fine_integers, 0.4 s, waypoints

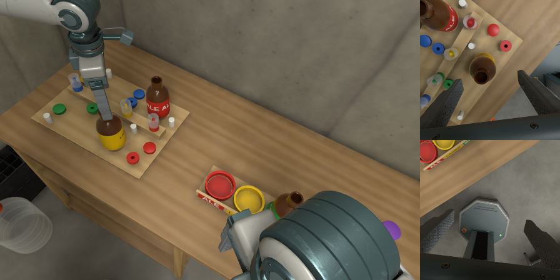R 442 -4 390, 0 0 -100, 0 -100 0, 128. L 317 542 250, 0 -1 -100, -10 -99 1, 100. Base. Camera 334 -5 848, 28 48 -83, 92 -37 10
44177,-397,38971,31405,0,-39,12800,31721,54183,25021,31298,-1631,18,9988,0,0,0

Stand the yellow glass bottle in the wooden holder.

44232,-433,38951,31399,-5,-42,12800,30517,56685,20919,31389,-1621,-7,9988,8,-18,-4
